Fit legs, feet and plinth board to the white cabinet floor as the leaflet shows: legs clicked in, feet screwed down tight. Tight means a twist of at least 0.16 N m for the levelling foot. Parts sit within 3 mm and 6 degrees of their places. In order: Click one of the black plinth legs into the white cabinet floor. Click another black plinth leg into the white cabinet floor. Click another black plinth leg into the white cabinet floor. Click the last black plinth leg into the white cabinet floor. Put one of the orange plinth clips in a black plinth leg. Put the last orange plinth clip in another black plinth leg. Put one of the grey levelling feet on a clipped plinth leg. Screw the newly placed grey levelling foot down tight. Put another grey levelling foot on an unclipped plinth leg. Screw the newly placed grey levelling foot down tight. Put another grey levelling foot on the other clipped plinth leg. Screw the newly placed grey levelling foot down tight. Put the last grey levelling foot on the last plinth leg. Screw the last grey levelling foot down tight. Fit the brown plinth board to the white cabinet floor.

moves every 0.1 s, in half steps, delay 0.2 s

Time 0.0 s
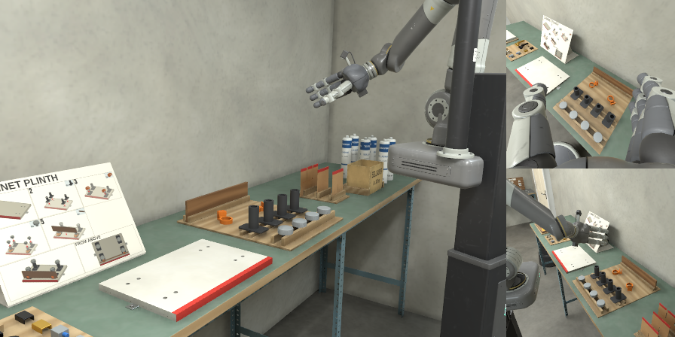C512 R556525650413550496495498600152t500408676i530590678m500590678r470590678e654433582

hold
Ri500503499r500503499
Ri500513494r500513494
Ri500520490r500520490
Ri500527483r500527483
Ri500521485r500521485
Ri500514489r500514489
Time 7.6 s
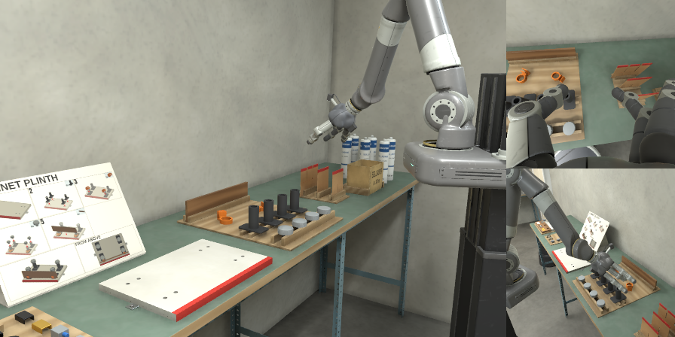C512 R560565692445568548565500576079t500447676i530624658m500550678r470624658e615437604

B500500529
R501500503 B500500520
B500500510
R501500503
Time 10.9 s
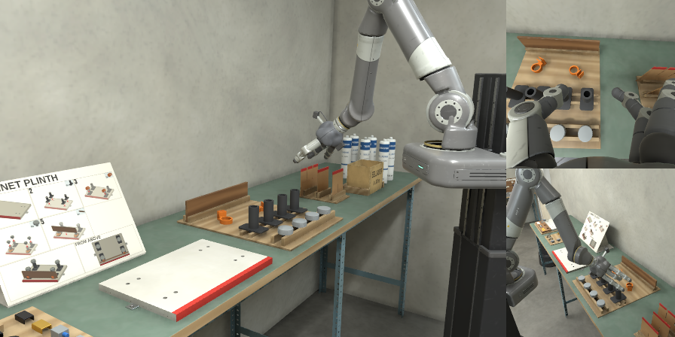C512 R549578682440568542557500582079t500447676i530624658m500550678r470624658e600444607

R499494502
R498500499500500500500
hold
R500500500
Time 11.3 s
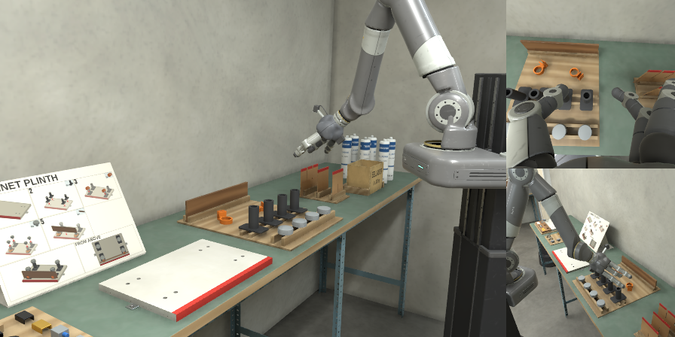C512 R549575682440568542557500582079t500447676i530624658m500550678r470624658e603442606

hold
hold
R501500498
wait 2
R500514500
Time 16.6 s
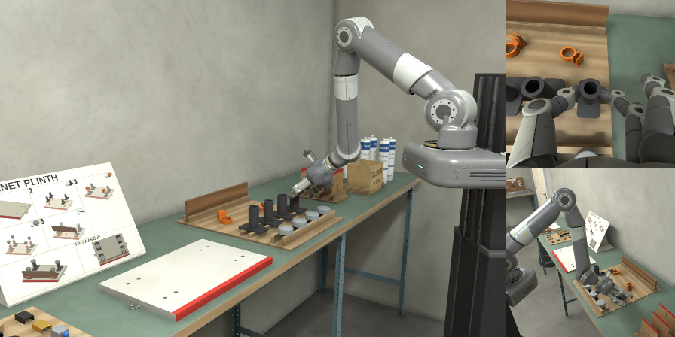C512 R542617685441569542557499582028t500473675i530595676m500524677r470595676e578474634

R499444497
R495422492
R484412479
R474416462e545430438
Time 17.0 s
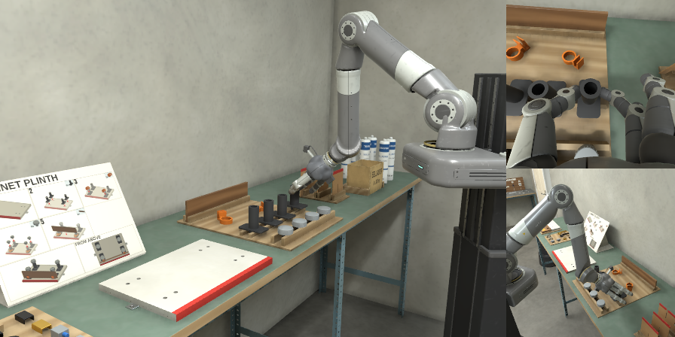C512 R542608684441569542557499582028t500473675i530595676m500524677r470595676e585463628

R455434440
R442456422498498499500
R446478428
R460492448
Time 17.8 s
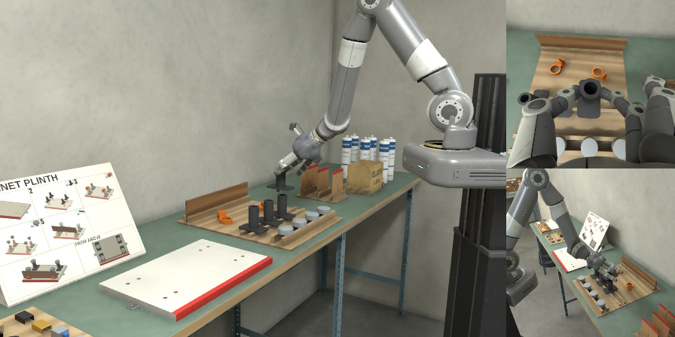C512 R526590662441569541557500582028t500473675i530595676m500524677r470595676e587450605

R470498461e464512422
R473498464e468514421
R474500462e470518422
R472498461e476518422
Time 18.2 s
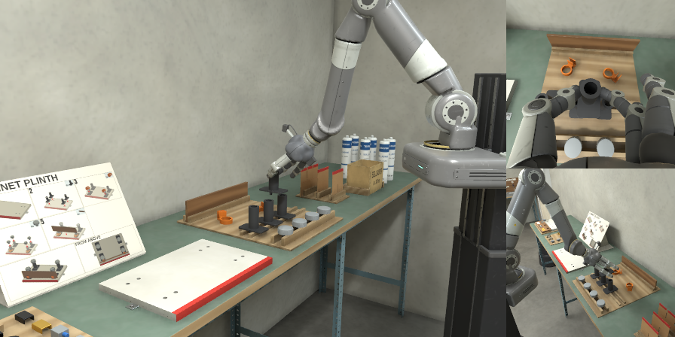C512 R519590653440569540556500583028t500473675i530595676m500524677r470595676e580452588

R467500457e478524412
R462500449e480528402
R459498444502500501500e485530400
R458498441e493534401
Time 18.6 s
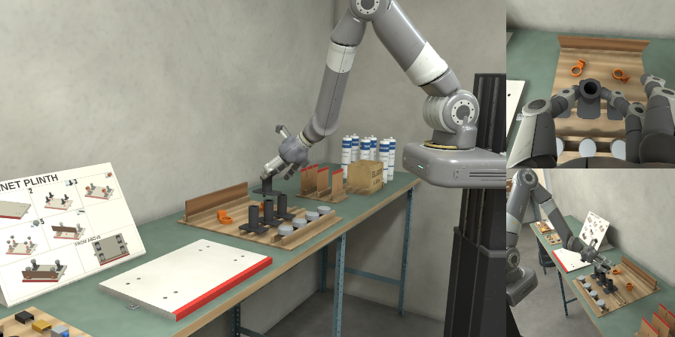C512 R512590644440569540556500583028t500473675i530595676m500524677r470595676e575457569

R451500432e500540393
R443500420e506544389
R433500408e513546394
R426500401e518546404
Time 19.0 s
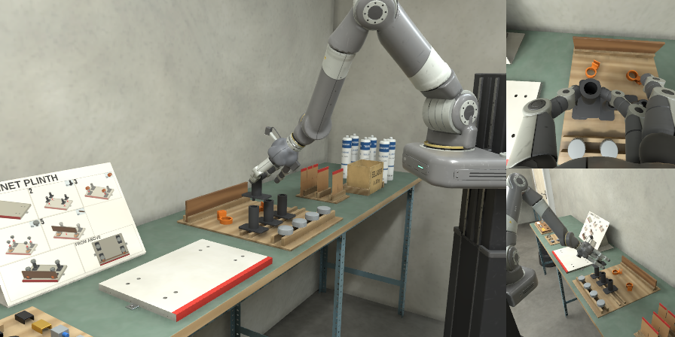C512 R501590629440569541556500583028t500473675i530595676m500524677r470595676e575465547

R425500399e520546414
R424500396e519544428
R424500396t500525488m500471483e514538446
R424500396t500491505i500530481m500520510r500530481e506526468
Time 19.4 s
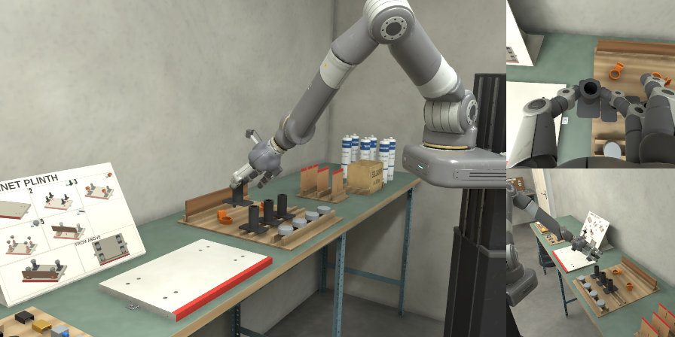C512 R485590607440569541556500583000t500485671i530595676m500502668r470595676e579475528

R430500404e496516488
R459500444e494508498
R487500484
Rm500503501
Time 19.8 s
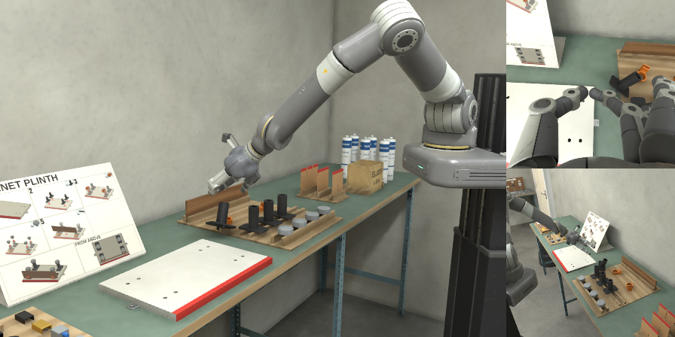C512 R469590585440569541556499583014t500480674i530620661m500517676r470620661e579479524

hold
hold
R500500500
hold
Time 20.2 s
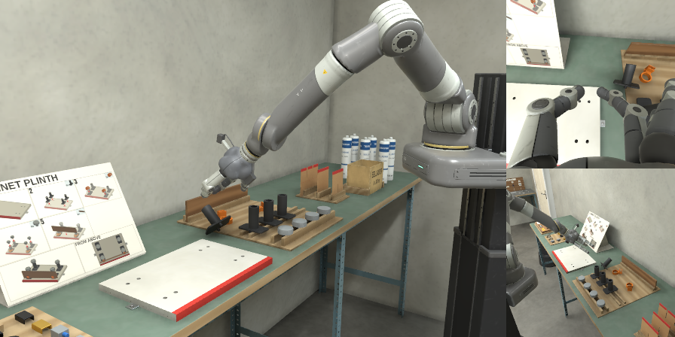C512 R469590585440569541556500583021t500477676i530624657m500521678r470624657e579479524

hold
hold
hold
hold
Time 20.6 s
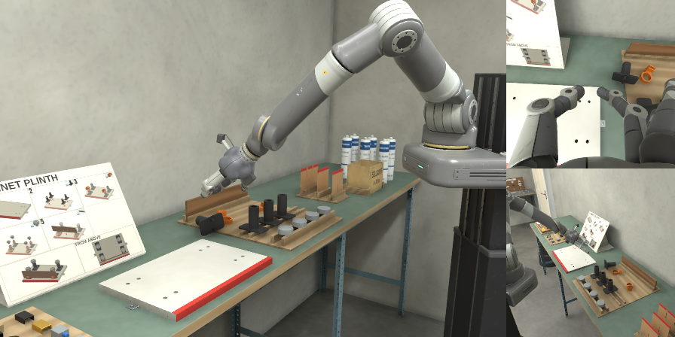C512 R469590585440569541556500583022t500477676i530624657m500522678r470624657e579479524

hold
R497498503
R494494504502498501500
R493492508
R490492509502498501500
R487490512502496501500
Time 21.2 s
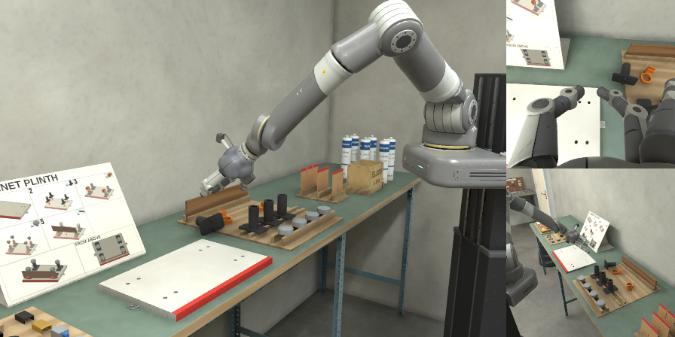C512 R468589585440568541555499583022t500477676i530624657m500522678r470624657e578479525

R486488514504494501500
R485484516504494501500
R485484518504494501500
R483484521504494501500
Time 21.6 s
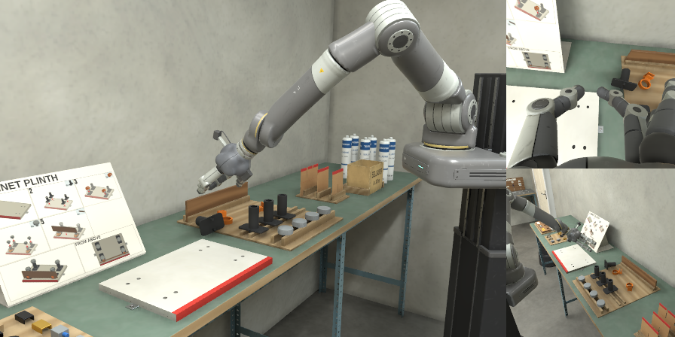C512 R465587588438567540553498585022t500477676i530624657m500522678r470624657e577478526

R481482523504494501500
R481480523504492501500e492504505
R482480525504492500500e492506503
R482480530507492498500e491504507
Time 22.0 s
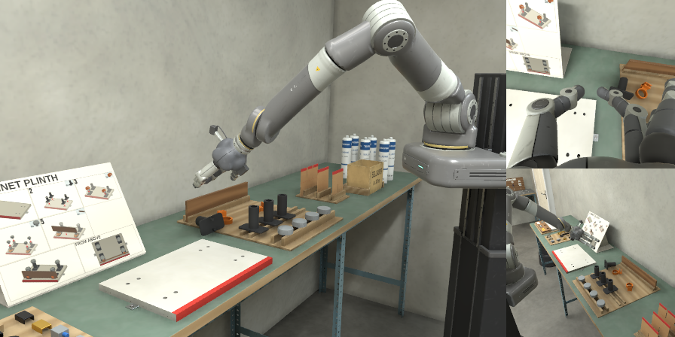C512 R461583593435565539549496587022t500477676i530624657m500522678r470624657e575478529

R484482530507492498500e489502511
R485482533505490498500e489502511
R489482534506490496500e489502513
R490482537507492494500e491502514
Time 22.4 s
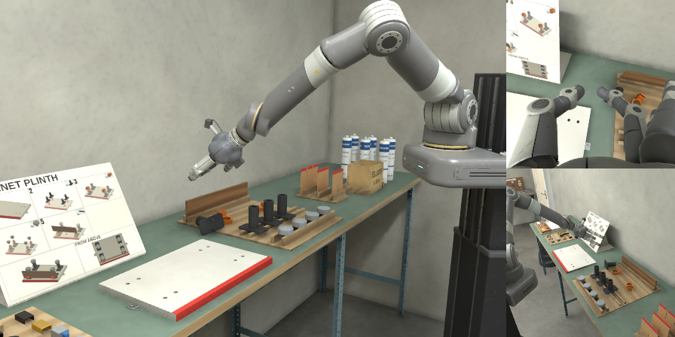C512 R457579599434564538543491590022t500477676i530624657m500522678r470624657e573478531

R494482538505492493500e491502514
R499484542505494491500e488500515
R500486545508494490500e487500517
R502490544507494488500e488500519
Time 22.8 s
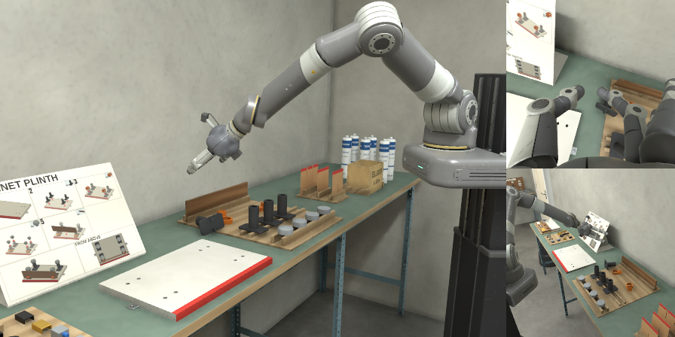C512 R456575607434566536536485592022t500477676i530624657m500522678r470624657e570478535

R505494543503494486500
R506502534499496485500
R508514523494496483500e484502524
R510528506488494480500e483498532
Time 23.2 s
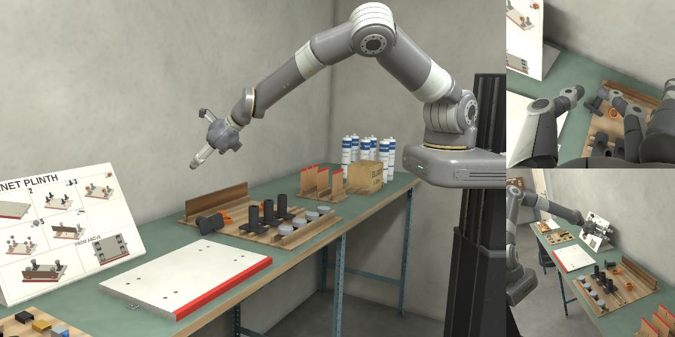C512 R456573617439571536530478593022t500477676i530624657m500522678r470624657e567479539

R514536497483496476500e480502535
R520544488478498472500e477506536
R524544483477500472500e479504539
R532540484477504470500e480504542
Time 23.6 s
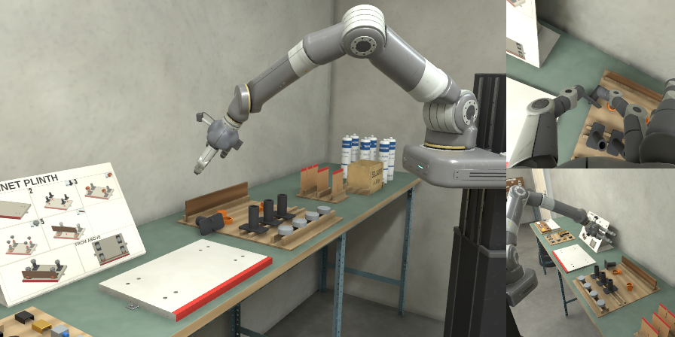C512 R459580618451583527524483596022t500477676i530624657m500522678r470624657e563480546

R538532491480506469500e482504542
R539526498482508469500e482506542
R542520503484510468500e482508540
R547512507488512470500e485506539
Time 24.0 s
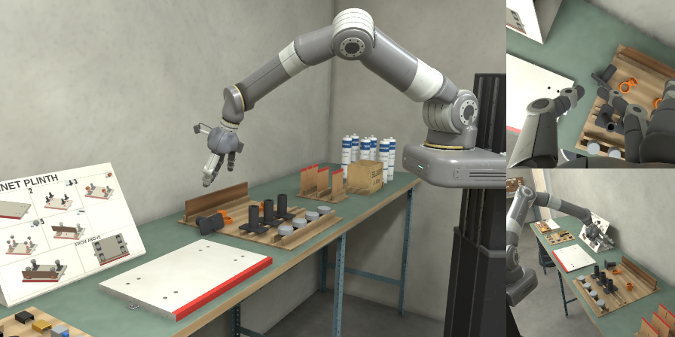C512 R467589615472595514525493597022t500477676i530624657m500522678r470624657e559481555

R547506512490512470500e487504540
R546500515492514471500e487506540
R543496521496516473500e488506538
R541494522497516473500e488508536
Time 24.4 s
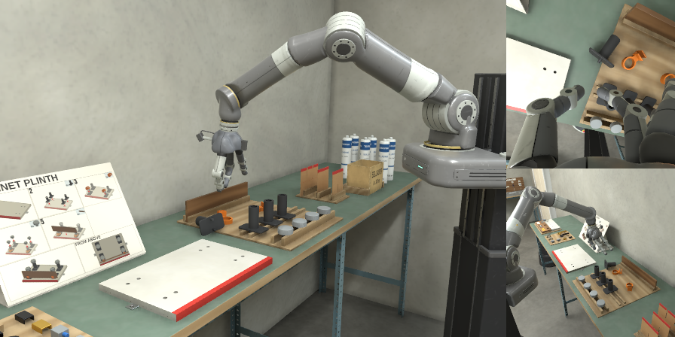C512 R478591616495600507533495594022t500477676i530624657m500522678r470624657e556481563

R539490521499516474500e491508535
R538486523500516477500e492506533
R534484524502516479500e493506529
R530484522503516482500e494506528
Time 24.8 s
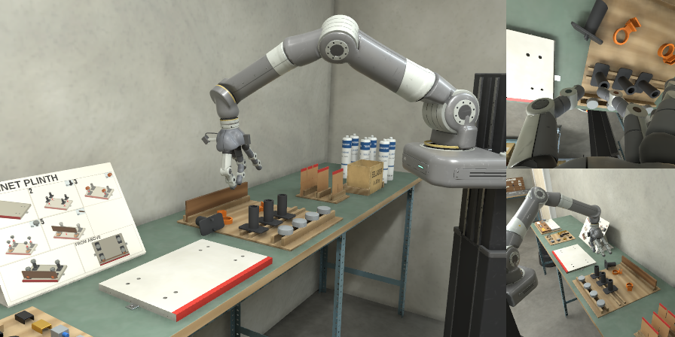C512 R488590621515599505543489589022t500477676i530624657m500522678r470624657e554482571

R528484522505514482500e494506526
R524484520504514484500e495506524
R521484519503512486500e496506522
R517486517504510489500e497504518
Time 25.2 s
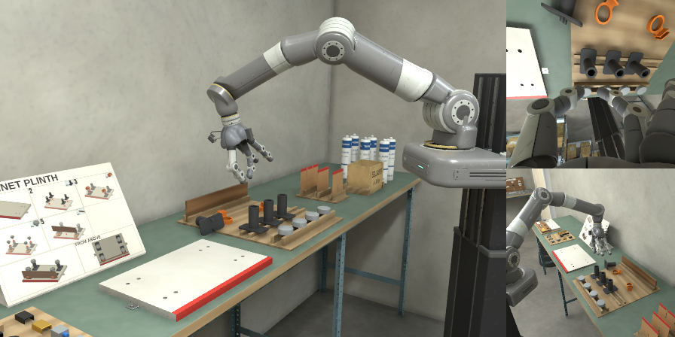C512 R495586626529596505552480583022t500477676i530624657m500522678r470624657e553483576

R516488515504510491500e498502516
R514490509503508493500e499502513
R510492508502506494500e498502510
R506494507501504496500
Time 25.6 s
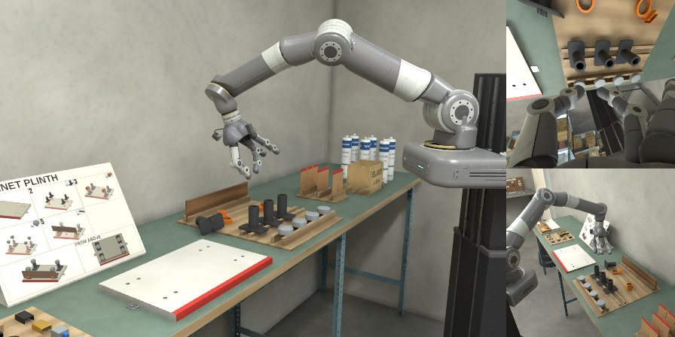C512 R499583630537593505557473578022t500477676i530624657m500522678r470624657e553483580

R503496503
R502500501501502498500
hold
R500500500
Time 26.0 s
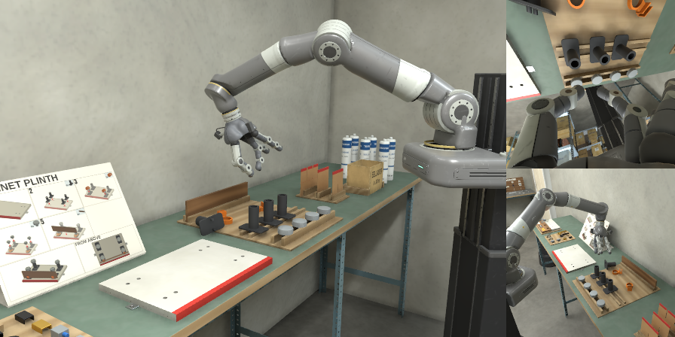C512 R500581631539592505558471576022t500477676i530624657m500522678r470624657e553484581

hold
hold
B500500507
B500500519
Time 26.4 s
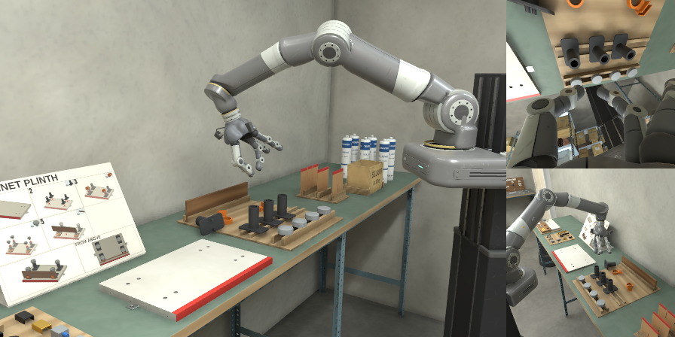C512 R500582631540592505559471576022t500477676i530624657m500522678r470624657e553484581

B500500534
R500500496 B500500546
R500500496500498500500 B500500557
B500500565
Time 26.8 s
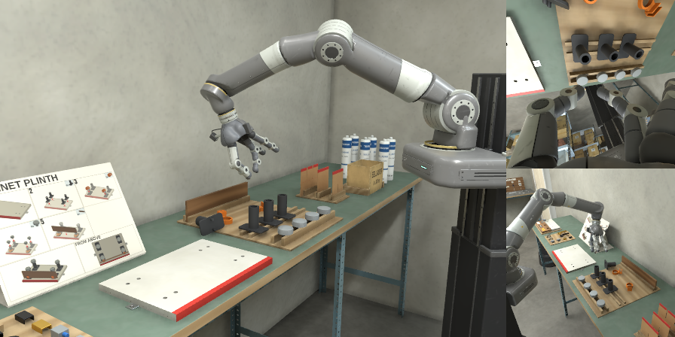C512 R496582616539592508551471581022t500477676i530624657m500522678r470624657e553484571

R499498497 B500500570
B500500572
B500500571
R502500501 B500500567
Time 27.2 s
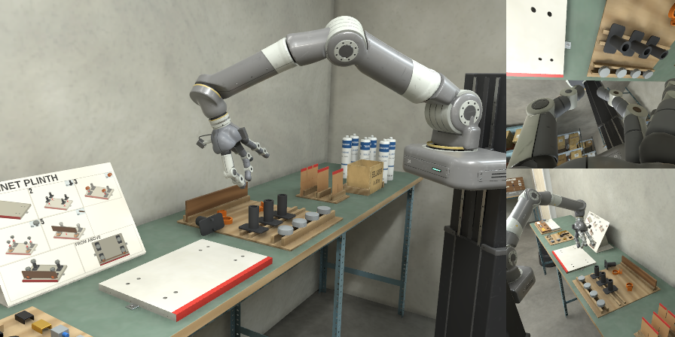C512 R492581582536592517532471590022t500477676i530624657m500522678r470624657e558484550

B500500559
B500500549
R500500503 B500500538
B500500525
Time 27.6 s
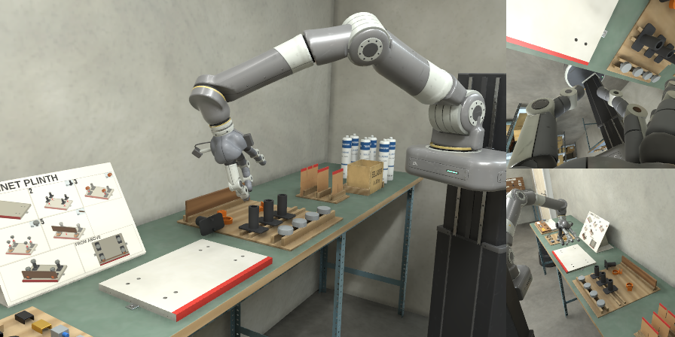C512 R495581552532592523515471594022t500477676i530624657m500522678r470624657e565484533

R498500504 B500500511
B507500502
R498500504 B519500499
B533500499
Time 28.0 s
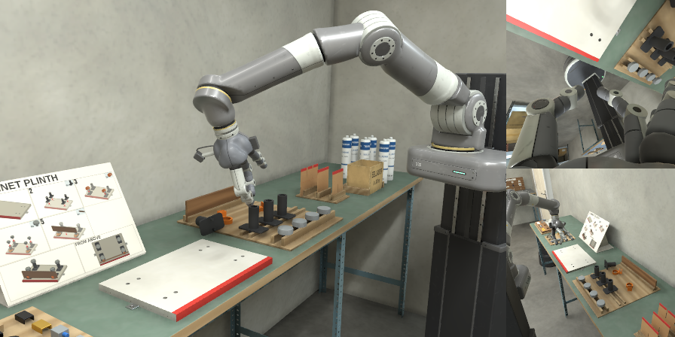C512 R496581545531592525511471595022t500477676i530624657m500522678r470624657e567484528

B544500499
B553500499
B557500500
B558500500
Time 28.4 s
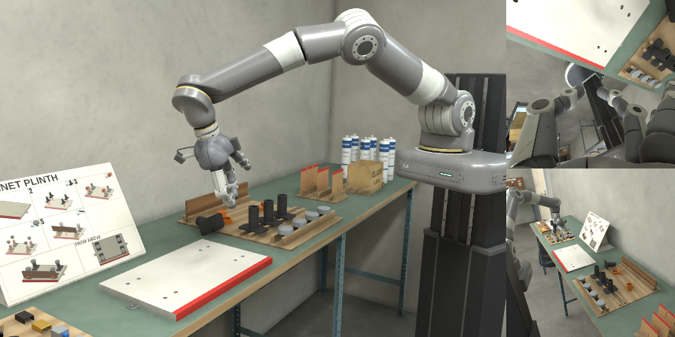C512 R480581535531592524511471595022t500477676i530624657m500522678r470624657e551484519

B555500500
B549500500
B540500500
B528500500
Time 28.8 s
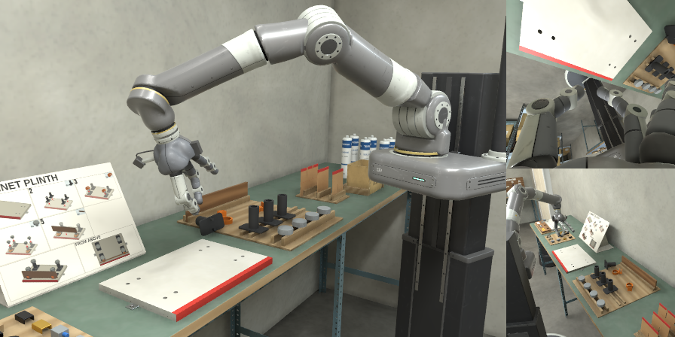C512 R459582522532592525511471595022t500477676i530624657m500522678r470624657e531484506

B513500500
B502500496
B499500486
B500500474
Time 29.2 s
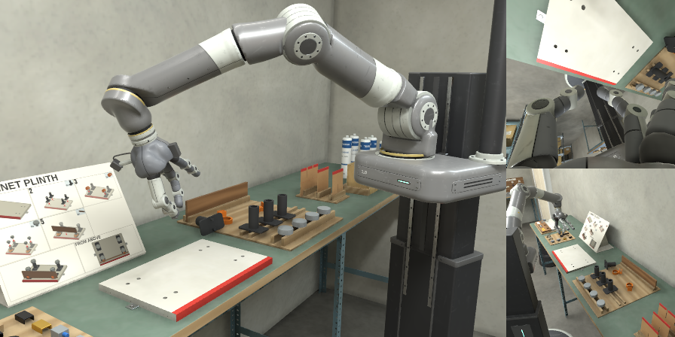C512 R453582519532592525511471595022t500477676i530624657m500522678r470624657e524484502

R496502501500502500500 B500500463
B500500452
R503498506 B500500443
B500500436
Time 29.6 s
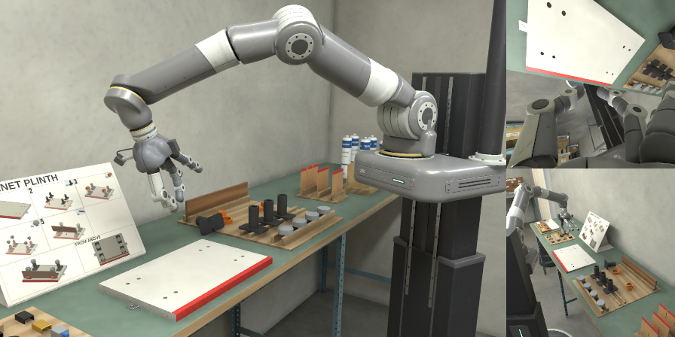C512 R450582536534592521522471593022t500477676i530624657m500522678r470624657e519484512

B500500431
B500500427
B500500425
B500500425
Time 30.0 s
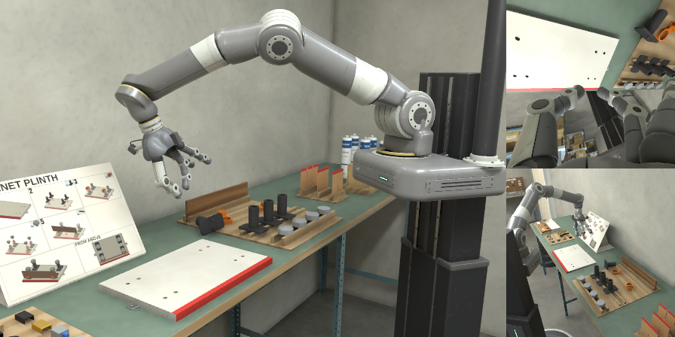C512 R450582571538592513541471586022t500477676i530624657m500522678r470624657e512484533

B500500427
R500500500 B500500432
B500500438
B500500445
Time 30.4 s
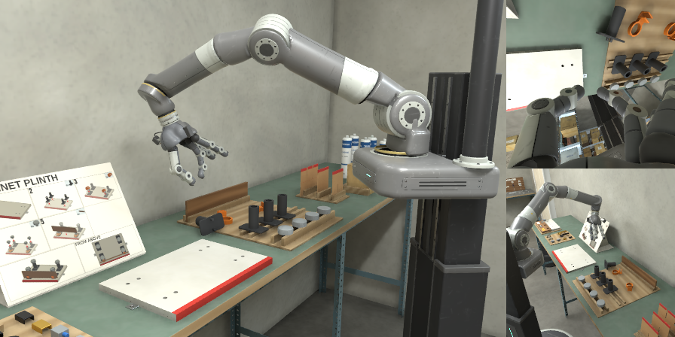C512 R458582607540592504560471575022t500477676i530624657m500522678r470624657e509484555

B500500454
R501500498 B500500465
B500500476
R499500496 B500500488
